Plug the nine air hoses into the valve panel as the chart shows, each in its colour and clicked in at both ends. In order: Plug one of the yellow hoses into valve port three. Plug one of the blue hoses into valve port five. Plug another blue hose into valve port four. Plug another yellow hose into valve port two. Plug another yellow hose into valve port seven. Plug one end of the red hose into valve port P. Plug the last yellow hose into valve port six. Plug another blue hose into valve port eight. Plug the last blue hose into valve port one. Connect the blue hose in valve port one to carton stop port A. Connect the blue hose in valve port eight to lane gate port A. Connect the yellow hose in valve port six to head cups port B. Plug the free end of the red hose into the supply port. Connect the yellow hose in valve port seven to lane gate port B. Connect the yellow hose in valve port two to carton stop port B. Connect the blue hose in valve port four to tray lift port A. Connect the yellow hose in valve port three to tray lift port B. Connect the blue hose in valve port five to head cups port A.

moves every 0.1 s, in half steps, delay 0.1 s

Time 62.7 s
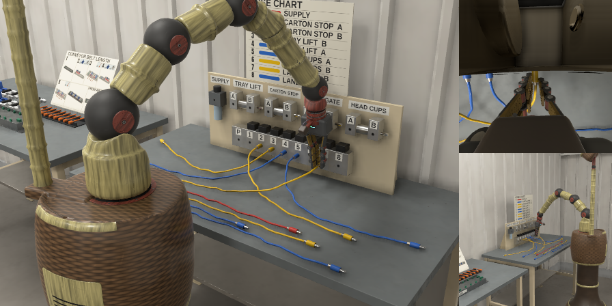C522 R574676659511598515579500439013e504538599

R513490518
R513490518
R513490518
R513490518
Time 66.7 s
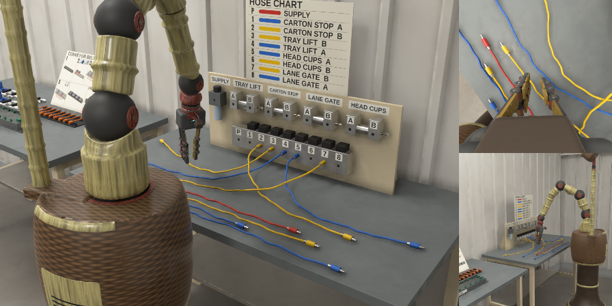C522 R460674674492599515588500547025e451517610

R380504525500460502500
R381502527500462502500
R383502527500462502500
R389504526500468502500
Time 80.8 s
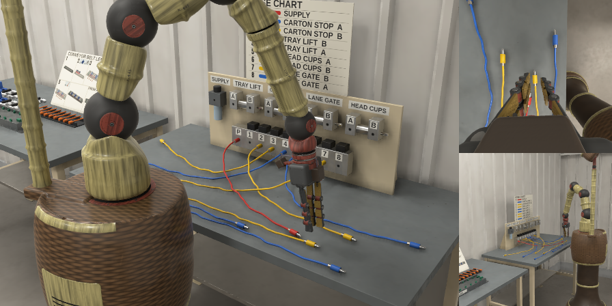C522 R555679563513598489437500422025e497519558

R492506503
R487516508
R482532513500498500500
R482542515
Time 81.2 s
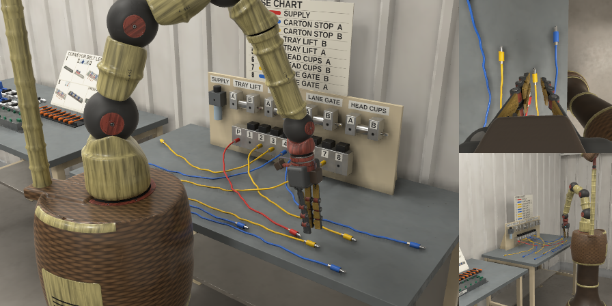C522 R553682564513598489437500422025e497521559

R484548513
R493542505
R496532499502498500500
R498522498
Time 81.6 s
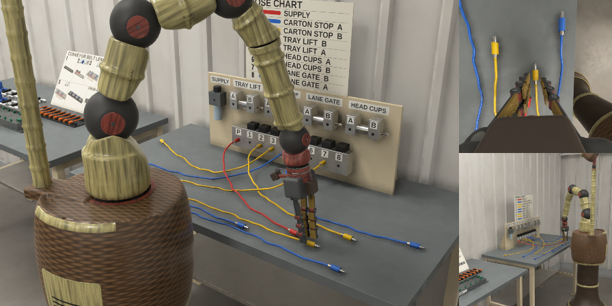C522 R552691566513598488438499422025e500527561

hold
R496502499
hold
R496502499498500500475
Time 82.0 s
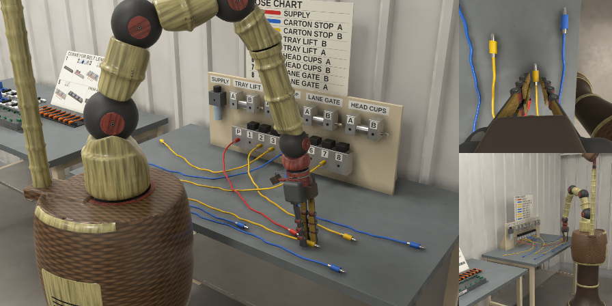C522 R552693566514599490438500421024e502530561

hold
hold
hold
hold
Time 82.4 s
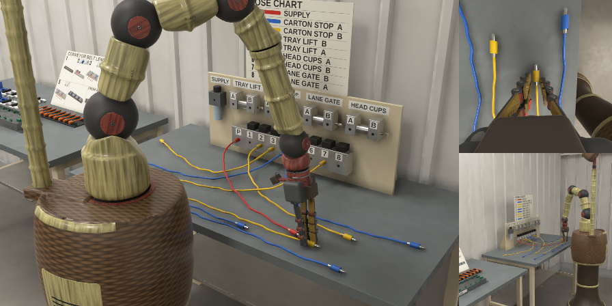C522 R552693566514598490438500421018e502530561

hold
hold
hold
R493496497
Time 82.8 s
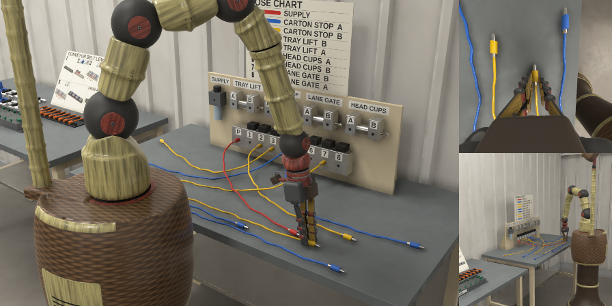C522 R552693566514598489438500421014e501530561

R494480501
R495458509500498500500
R495444535500486500500
R491446558500474500500
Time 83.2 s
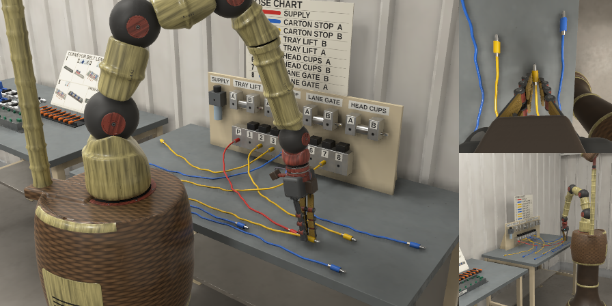C522 R552689567514598489439500421013e500527562

R490462575500464500500
R490476579500460500500
R490484579500460502500
R488486577502460502500
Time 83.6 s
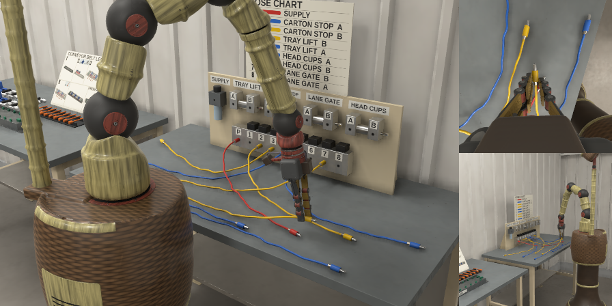C522 R550682582516598492461499408013e495521568

R490484579502460500500
R488484577502458500500
R488482579502458500500
R490482579502460500500
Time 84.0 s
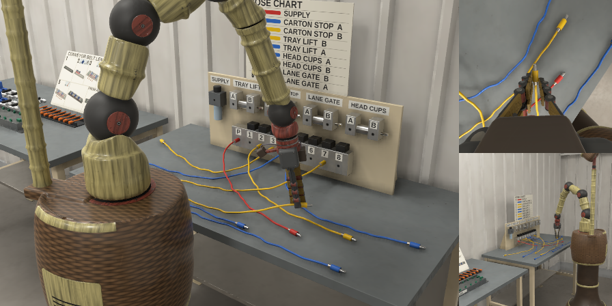C522 R548679598518598497488499401013e493520575

R490484579502460500500
R492484578500460500500
R493484580502460500500
R493484580502460502500
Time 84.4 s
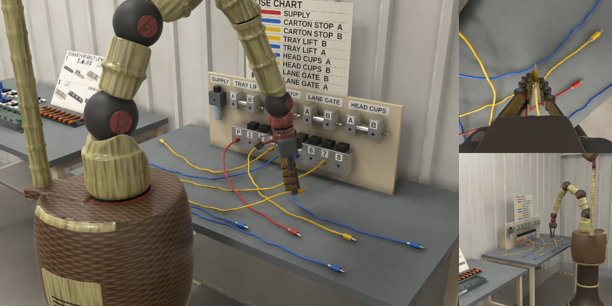C522 R547677614518598502516499401013e490518581

R494484578502460502500
R496482578500458500500
R500482579502458500500
R502484579502460500500
